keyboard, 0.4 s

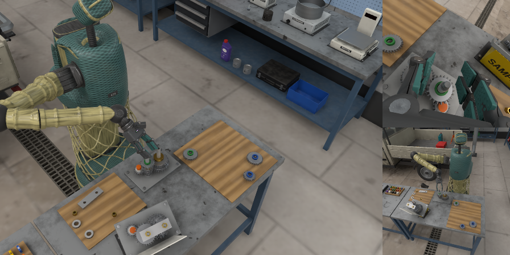R -136 1266 1052, 63 70 -33, -46 0 -89, 49. Base. Camera 1455, 3 72 69, 100 -5 0

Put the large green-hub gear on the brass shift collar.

> d66 r20 w40
